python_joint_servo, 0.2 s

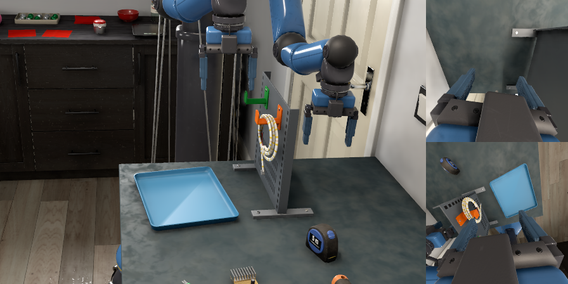R joints -27 58 58 1 -112 25, 653 76 316, 5 4 -100, 3 -100 -4, 94. L joints 13 28 85 0 -113 -13, 578 332 157, 0 0 -100, 0 -100 0, 94. Torso joints 779. Camera 1851 34 749, -90 1 -43, -1 100 5
right.servo_j([-0.467, 1.010, 1.018, 0.012, -1.963, 0.441])
right.gripper.move(0.094)
left.servo_j([0.230, 0.492, 1.478, 0.000, -1.970, -0.230])
left.gripper.move(0.094)
torso.move(0.779)

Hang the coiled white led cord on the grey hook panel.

right.servo_j([-0.467, 1.010, 1.019, 0.004, -1.968, 0.444])
